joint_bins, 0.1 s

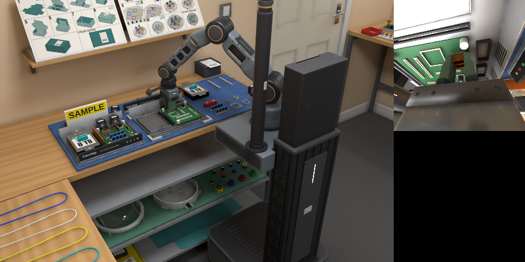R joints -30 40 96 -1 44 -58, 482 247 912, 1 0 -100, 100 -1 1, 21. Torso joints 536. Base. Camera -1029 1065 1810, 72 -46 -52, -55 -83 -2

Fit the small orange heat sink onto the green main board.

129 128 129 129 127 126 97 128 128 128 128
